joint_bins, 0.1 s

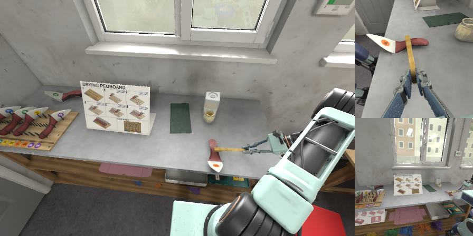R joints 42 68 -8 80 42 78 7, 426 -194 50, 5 77 -64, 98 7 17, 13. Torso joints 409. Base. Head 6 49. Camera -3 143 763, 66 7 -75, 10 -99 0

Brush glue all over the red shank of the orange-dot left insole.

127 129 128 124 127 130 133 18 128 128 128 128 128 128
